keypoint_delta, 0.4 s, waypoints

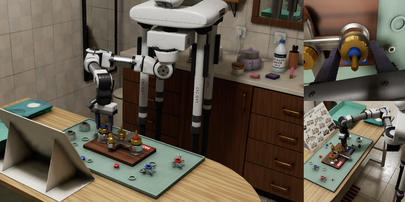R -189 839 1797, 0 100 0, -90 0 43, 52. Base. Camera 935, 1 36 93, 100 -3 0

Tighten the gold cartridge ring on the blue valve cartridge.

R500500500507499538493499463 B500500500
